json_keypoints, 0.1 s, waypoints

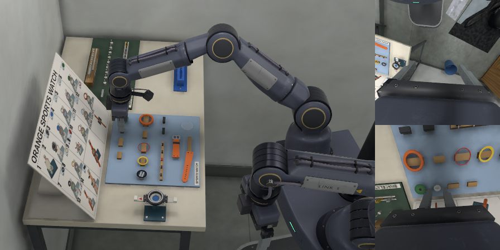R 603 -395 49, 0 1 -100, 26 97 1, 28. L 400 197 321, 0 0 -100, 0 100 0, 110. Base. Camera 763 766 1384, -21 -63 -75, -97 25 6
{"right": {"points": [603.1, -395.3, 169.0, 596.8, -417.5, 48.8, 609.2, -371.5, 49.1]}, "left": {"points": [400.0, 196.8, 441.2, 399.7, 261.9, 321.3, 399.7, 131.9, 321.2]}, "base": [0.0, 0.0, 0.000]}

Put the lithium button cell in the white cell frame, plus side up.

{"right": {"points": [602.5, -396.4, 163.9, 596.4, -419.7, 43.9, 608.6, -372.6, 44.0]}, "left": {"points": [399.5, 197.8, 441.1, 399.4, 262.8, 321.1, 399.4, 132.8, 321.1]}}
